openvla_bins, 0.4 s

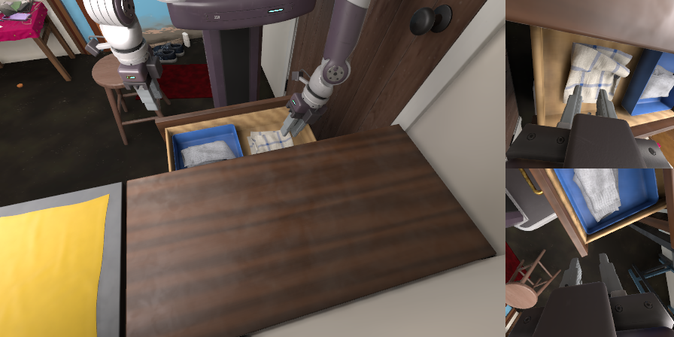R -255 -178 612, -2 50 86, -1 86 -50, 32. L 113 -115 725, -37 55 75, -89 1 -45, 27. Base. Camera 643, 2 -51 -86

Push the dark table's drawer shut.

169 110 158 121 127 125 87 134 107 104 133 147 116 96 128 128 128
